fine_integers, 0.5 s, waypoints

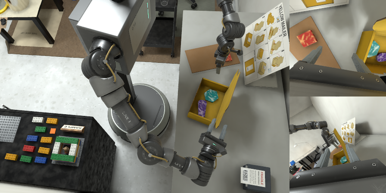R 582 -201 1051, 9 100 0, 94 -8 -32, 51. L 523 215 905, 14 -2 -99, -12 -99 0, 96. Base. Camera 441 -595 2101, -21 36 -91, 93 36 -7
58151,-20107,105103,-13978,-9099,-10297,5054,52344,21530,90455,31211,-1922,2183,9584,0,0,0

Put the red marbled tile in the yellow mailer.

58143,-20161,105100,-13985,-9097,-10289,5054,53664,34321,87684,30878,7417,3172,9584,-1,0,-2
